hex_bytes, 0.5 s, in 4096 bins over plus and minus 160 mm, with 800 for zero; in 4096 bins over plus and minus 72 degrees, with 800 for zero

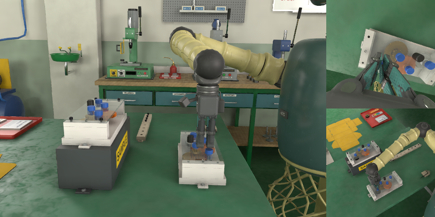R 132 308 817, 0 100 0, 4 0 100, 6. Base. Camera 1271, 0 25 97, 100 -2 0

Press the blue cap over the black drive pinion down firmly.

8047FE81B8017FF800AD4800800800
